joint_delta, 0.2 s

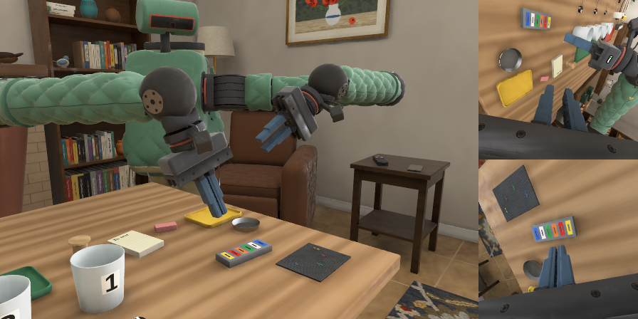R joints 89 6 -86 72 -80 76 -154, 840 258 89, -8 35 -93, 61 -72 -32, 1. L joints 100 82 -96 121 116 -40 -117, 692 346 183, 44 -69 -57, 33 -47 82, 15. Torso joints 505. Camera 1423 308 297, -98 -2 -20, -2 100 0

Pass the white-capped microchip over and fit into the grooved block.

R520464456491437491526502 L499506503500506494494500
